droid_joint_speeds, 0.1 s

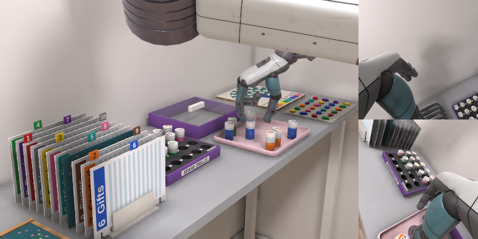R joints 103 67 -85 115 69 -48 18, 693 -254 900, 1 0 -100, 83 56 1, 24, tips 22 27 153, 22 89 155, 9 54 93. L joints 122 24 -55 85 58 -105 47, 831 65 1325, 0 0 -100, -100 0 0, 119, tips 22 14 152, 30 -130 154, 6 -130 154. Torso joints 429. Camera 145 890 1325, 54 -78 -33, -82 -57 0

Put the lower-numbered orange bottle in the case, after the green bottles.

[-0.17, 0.38, 0.02, 0.14, 0.00, 0.18, -0.11, 0.80, 0.000, 0.000, 0.000, 0.000, 0.000, 0.000, 0.000, 0.000, 0.000, 0.00, -0.01, 0.00, -0.01, 0.00, 0.00, -0.01, 0.00, 0.000, 0.000, 0.000, 0.000, 0.000, 0.000, 0.000, 0.000, 0.000, -0.001]
